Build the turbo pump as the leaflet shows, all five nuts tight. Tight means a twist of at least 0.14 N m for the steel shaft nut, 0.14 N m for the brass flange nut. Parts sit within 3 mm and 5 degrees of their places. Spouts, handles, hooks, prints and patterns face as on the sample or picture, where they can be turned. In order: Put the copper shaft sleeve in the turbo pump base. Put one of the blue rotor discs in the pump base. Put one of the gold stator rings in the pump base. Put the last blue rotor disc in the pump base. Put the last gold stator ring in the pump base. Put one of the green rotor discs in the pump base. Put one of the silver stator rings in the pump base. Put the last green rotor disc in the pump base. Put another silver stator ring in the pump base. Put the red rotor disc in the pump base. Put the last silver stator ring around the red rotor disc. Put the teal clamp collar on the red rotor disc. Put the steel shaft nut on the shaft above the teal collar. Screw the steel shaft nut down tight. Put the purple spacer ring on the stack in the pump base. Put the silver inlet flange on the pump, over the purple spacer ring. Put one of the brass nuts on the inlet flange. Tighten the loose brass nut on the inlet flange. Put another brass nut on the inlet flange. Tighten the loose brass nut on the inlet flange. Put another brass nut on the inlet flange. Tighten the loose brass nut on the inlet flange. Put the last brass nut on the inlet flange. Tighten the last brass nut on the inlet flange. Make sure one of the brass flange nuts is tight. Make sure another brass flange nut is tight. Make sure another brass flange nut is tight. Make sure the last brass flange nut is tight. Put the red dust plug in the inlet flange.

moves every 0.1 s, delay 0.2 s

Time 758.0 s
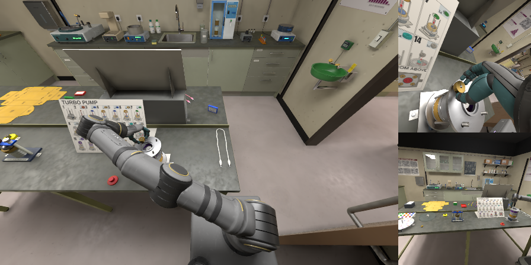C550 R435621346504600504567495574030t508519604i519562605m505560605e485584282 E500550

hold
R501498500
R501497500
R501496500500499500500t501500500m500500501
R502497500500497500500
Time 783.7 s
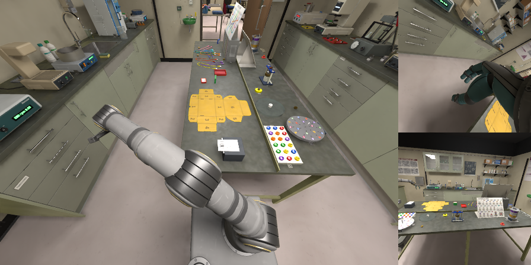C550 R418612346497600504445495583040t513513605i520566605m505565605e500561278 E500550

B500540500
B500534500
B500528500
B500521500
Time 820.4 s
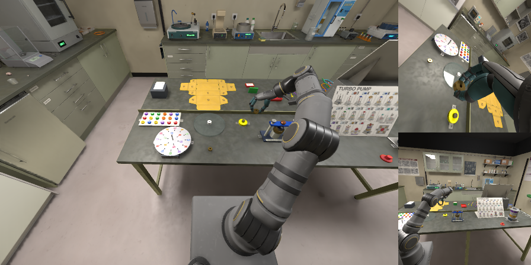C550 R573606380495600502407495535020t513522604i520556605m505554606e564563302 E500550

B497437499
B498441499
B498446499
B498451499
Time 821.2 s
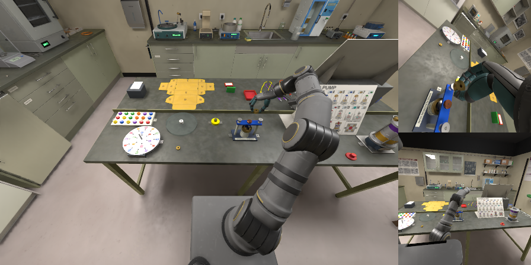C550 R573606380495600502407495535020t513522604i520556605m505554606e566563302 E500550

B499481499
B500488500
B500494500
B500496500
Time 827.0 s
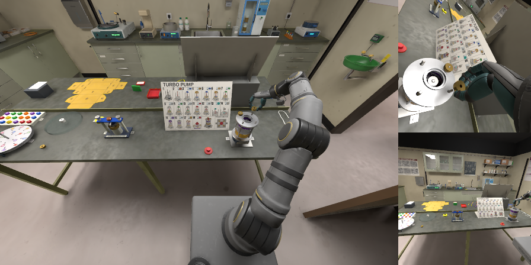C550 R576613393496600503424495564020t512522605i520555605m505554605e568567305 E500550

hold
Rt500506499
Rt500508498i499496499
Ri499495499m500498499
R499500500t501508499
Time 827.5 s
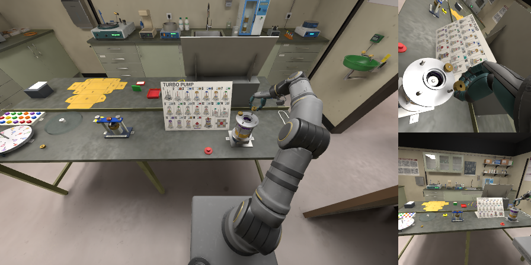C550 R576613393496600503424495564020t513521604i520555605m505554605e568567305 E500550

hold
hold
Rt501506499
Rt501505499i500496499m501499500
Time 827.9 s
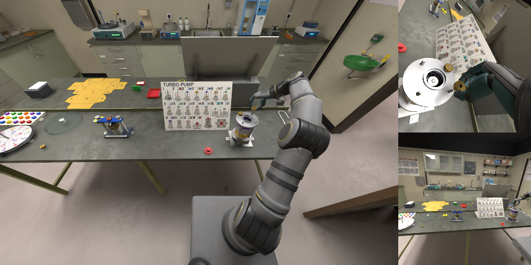C550 R576613393496600503424495564020t512522605i520555605m505554605e568567305 E500550

Rt501504499i500497499
R501502500t501503499
R501506499m500499500
R501510499t500503500i500498500
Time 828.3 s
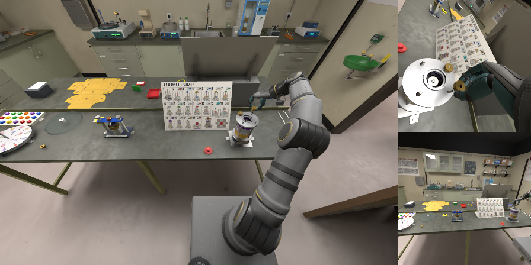C550 R576613393496600503424495564020t513522605i520555605m506554605e568566305 E500550

R501509499
R501507500
R501506500t501503499
R500505500
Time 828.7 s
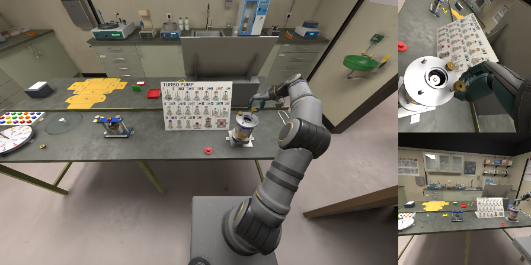C550 R576615393496600503424495564021t513521605i521556606m506554606e569566305 E500550

R500505500
R500504500
hold
hold
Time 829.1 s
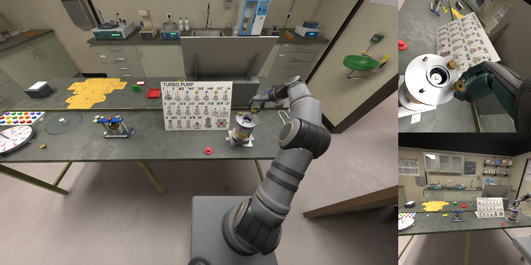C550 R576617393496600503424495564021t513521605i521556606m506554606e569567305 E500550

Rt500502500
hold
hold
R500504500
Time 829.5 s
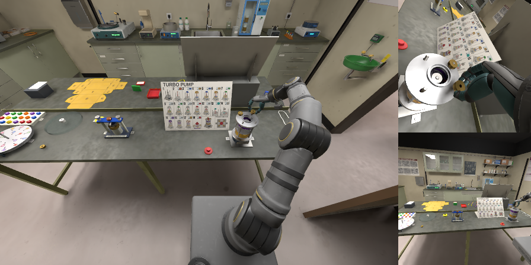C550 R576618393496600503424495564021t513521605i521556606m506554606e569567305 E500550

R500507500
R500508500
hold
hold
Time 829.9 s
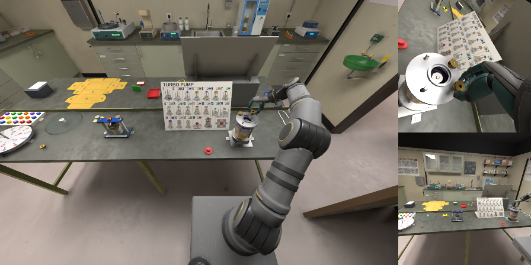C550 R576619393496600503424495564021t513520605i521555606m506554606e569567305 E500550

hold
R500501500500515500500
R500501500499533500500
R500500499499553500500
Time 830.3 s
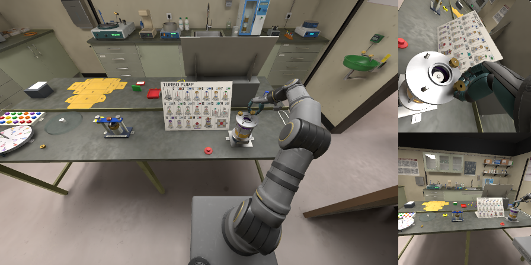C550 R576620393496600504424495565021t513521605i521555606m506554606e569567305 E500550

R500500498499565499500
R500500498500567499500
R500500498501564499500
R500500499501560500500
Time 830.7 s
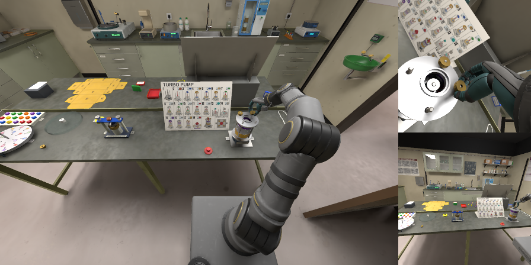C550 R576620393499600503471496596021t512521605i521555606m506554606e561557298 E500550

R499500499501558500500
R499500500501557500500
R499500500500561499500
R499499500500568498500
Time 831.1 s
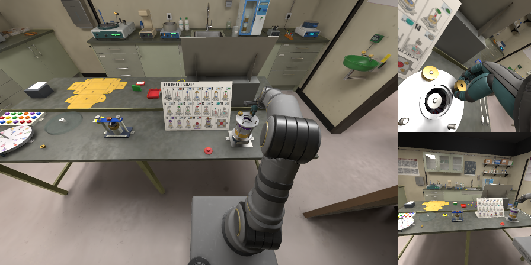C550 R577620392501600504539496592021t512521605i521556606m506555606e546552294 E500550

R499498501499574497500
R499498501500578497500
R498498502500573497500
R498499502500564498500
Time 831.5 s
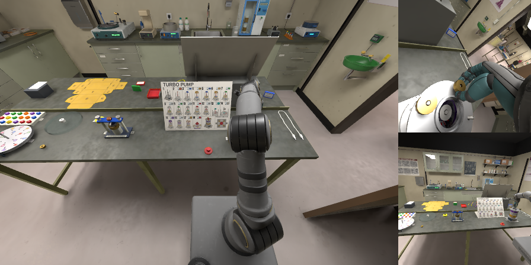C550 R577620392503600501592497540021t510522605i521556606m506554606e531558302 E500550

R498500501499546499500
R499501500499527500500
R499501499
hold
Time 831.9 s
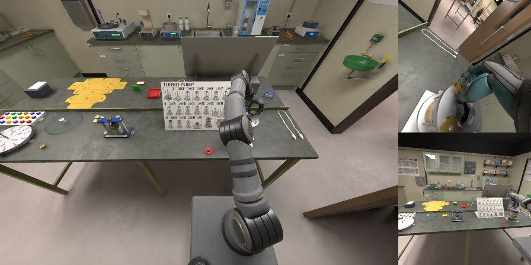C550 R576620392505600499596495473022t510520605i520555606m506554606e531576319 E500550

hold
hold
Rt501502500i500499500m500499500
Rt500501500i500499500m500499500
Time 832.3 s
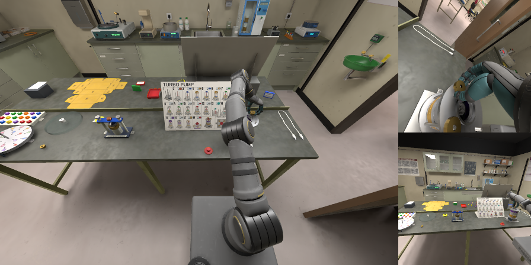C550 R576620392505600498594495467022t512520605i521555606m506554606e533580322 E500550

Rt500499500i500501500m500501500
Rt500498500i500501500m500502500
Rt500497500i500502500m500502500
Rt500497500i500503500m500503500
Rt500494500i500507500m500507500
Rt501497500i499505500
Rt501499499m500504499
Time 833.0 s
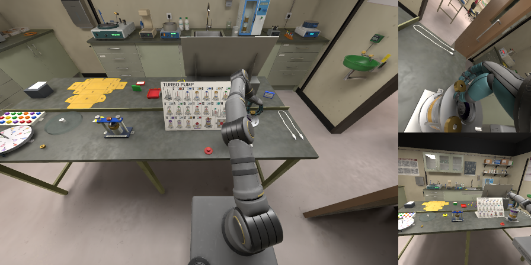C550 R576620392505600498594495468028t511517605i521558606m506558606e533580322 E500550

hold
Rt501501500
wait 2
R500498500500499500500
R500497500500497500500
R500496500500495500500
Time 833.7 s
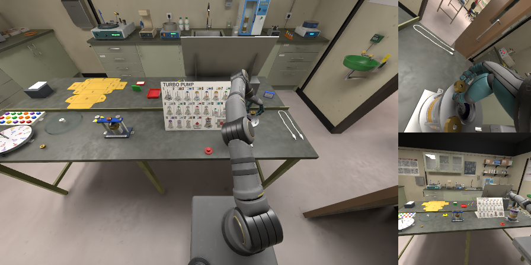C550 R576620392505600498594495468034t513516605i520562606m506563605e533580322 E500550

R501496500500490500500
R501497500500478500500
R501498500500463500500
R501499499500447500500
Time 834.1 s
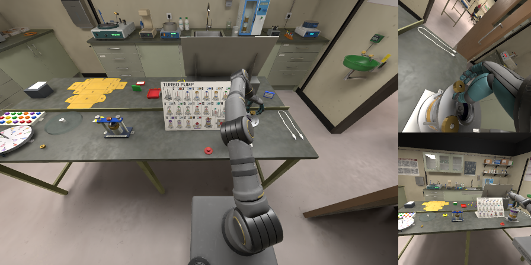C550 R576619392505600498597495475034t513516605i520562606m506563605e532578320 E500550

R501500499500435500500
R500501498500428500500
R500502499501426501500
R500501499501430501500
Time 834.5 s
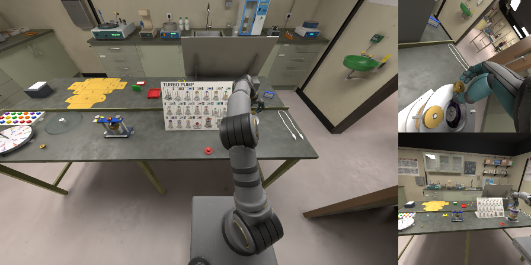C550 R577619392504600501594496533034t513516605i520562606m506563605e528564308 E500550

R501499500501436501500
R502497500501440500500
R502497501501442500500
R503497501502441501500
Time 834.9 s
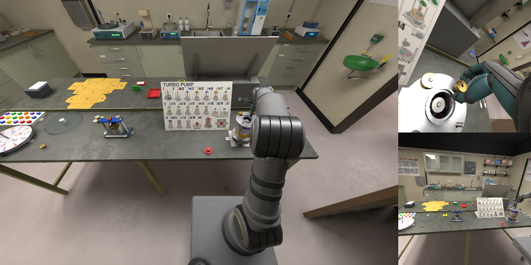C550 R576620392502600503543497590034t513516605i520562606m506563605e541552295 E500550

R502497502502437502500
R502498502501432502500
R502500502501434502500
R502502501501442502500
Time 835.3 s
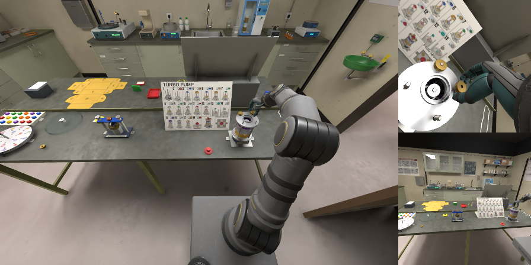C550 R576619392500600503476497597034t513516605i520562606m506563605e555553294 E500550

R503503500501461502500
R502502499500479502500
hold
hold
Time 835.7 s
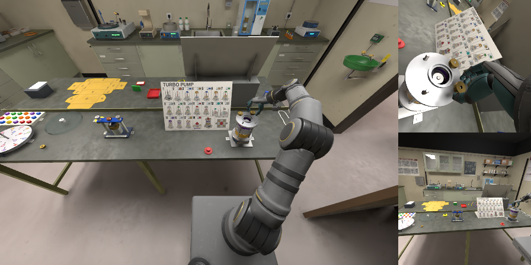C550 R576620392497600504425495566034t513516605i520562606m506563605e568565304 E500550

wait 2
Rt500506499i500493499m500495500
hold
Rt500505500
Rt500501500i500499500
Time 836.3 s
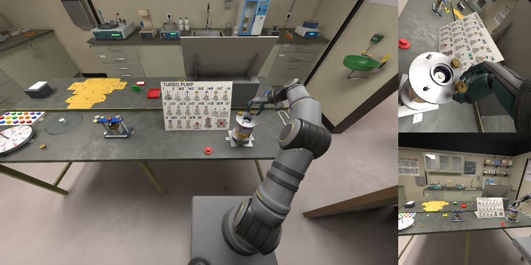C550 R576620392496600503422495563032t513517605i520561606m506562605e569567305 E500550

Rt500502500i500499500
Rt500507498i499496499m499497499
Rt500506498i499497499
R500500501500501500500t500507499i500495499m500496499
R500500501500503500500t501508498i500495499m500496499
R500500501500506500500t501510498i499494499m500495499
R500500500500513500500
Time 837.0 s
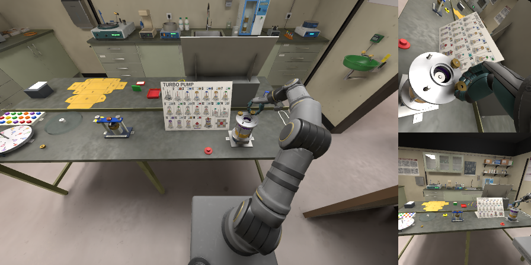C550 R576620392496600503423495563021t513523604i520556605m505557605e569567305 E500550

R500500500500526500500t501511497m500495498
R500500500500542500500i499494498
R500500500500558499500
R500500500500566499500
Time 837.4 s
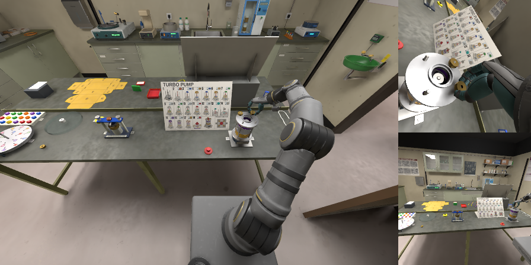C550 R576620392496600503432495573020t513522604i520555605m505556605e567563303 E500550

R500501500500566499500t500513497i499494499m500495499
R500501500500562500500t501515496i499492498m500493498
R500501500501559500500t501516496i499491498
R500501501500558500500m499492497
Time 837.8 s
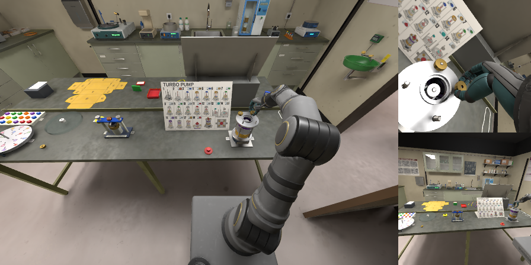C550 R576620392500600504493496600020t513523604i520555605m506556605e555553294 E500550

R501501501500560499500t501514496e446513520
R501501501500565498500t501512497i499492498m499493498
R501500501499571497500t500511497i499493498
R501499501499575497500t500510497m500494498
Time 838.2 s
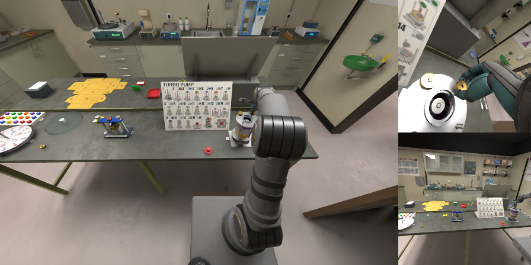C550 R576620392500600504556497583019t513524604i520555605m505557605e540552296 E500550

R501500501499574498500t500509498i499494499m500495499
R501500501500566498500i499495499m500496499
R500501500499553499500t500509498i499496499
R500501499499533499500t501508498i499498499m500497499
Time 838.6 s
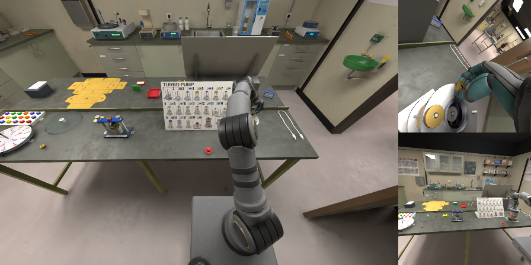C550 R577620392504600501599496515020t513522604i520554605m505556605e527566310 E500550

Rt501505499m500498500
R499501499499505500500t501504499i500499499m500499499
Rt501505498i500498499m500498499
Rt500507498i500496499m500497498
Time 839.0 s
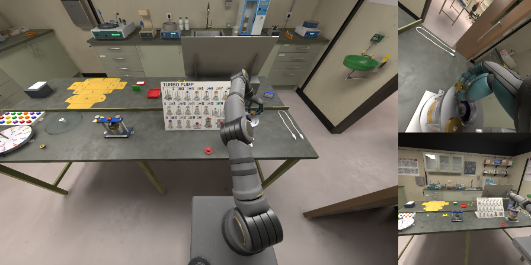C550 R576620392505600499595495469021t512522604i520555605m505556605e533581321 E500550

Rt501511497i499494499m500494498
Rt501514496i499492498m500493498
Rt500506499i499497499m500497499
R500500499500499500500t500499500i500501500m500501500
R500499499500496500500t500498500i500502500m500502500
R501498500500493500500t500498500i500502500m500502500
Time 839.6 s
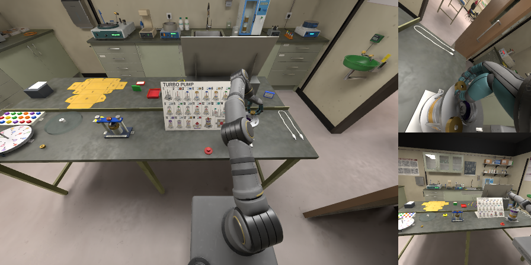C550 R576620392505600498595495468020t513523604i520555605m505557605e533581322 E500550

R501497500500483500500t500497500i500502500m500502500
R501496500500470500500t500496500i500503500m500503500
R501496499500453500500i500504500
R501498498500438500500m500502500
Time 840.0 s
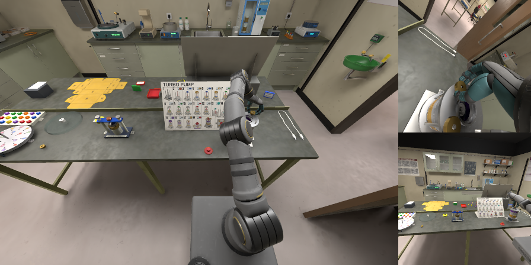C550 R576620392505600499597495475025t513521604i520558605m505559605e531579320 E500550

R500500498500429500500t500498500
R500502498500425501500i500501500
R499501499500429501500
R501500500501434500500
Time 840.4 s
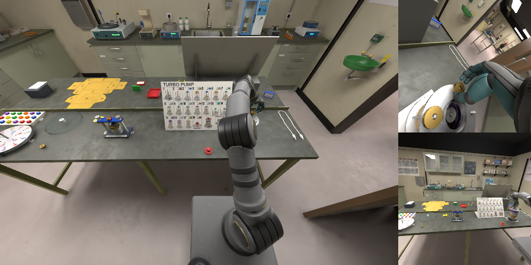C550 R577619392504600501593495536031t513517604i521561605m505562605e528561306 E500550

R501498500501439500500
R502498500501441500500
R503497501501441501500
R503497502501437502500
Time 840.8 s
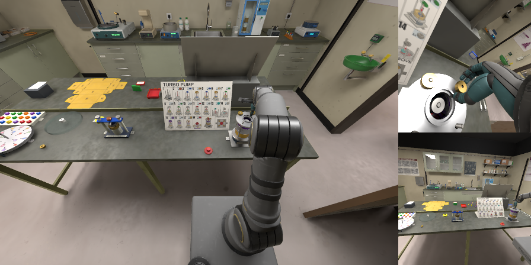C550 R576620392502600503541497591033t513517604i521562605m505562605e542552295 E500550

R502498502501431502500
R502499502502432503500
R502501501502438503500
R503502500501455503500
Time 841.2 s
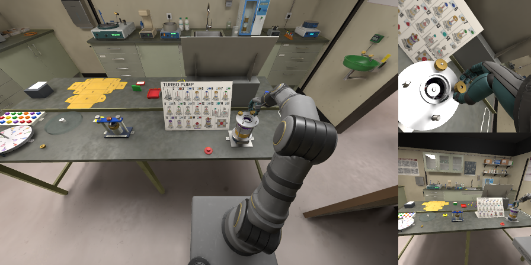C550 R576619392501600503472498596033t513517604i521562605m505562605e557555296 E500550

R502502499500474502500
hold
hold
hold
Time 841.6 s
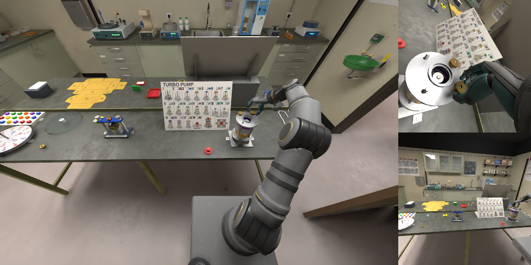C550 R576620392497600503424495565033t513517604i521562605m505562605e568566305 E500550

R501500500500500500500
Rt500504500i499495500m500496500
hold
R500500501m500496500
Rt500503500i500497500m500496500
